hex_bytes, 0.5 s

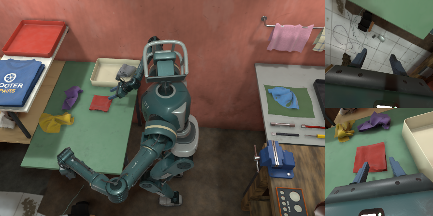R -364 1412 1218, -83 56 5, 7 0 100, 58. L -453 1332 595, 0 100 0, 100 0 9, 66. Base. Camera 2274, -1 79 61, 100 1 0

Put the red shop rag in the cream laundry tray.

8DB64B9327C247081C77F800800800800800800667800800800
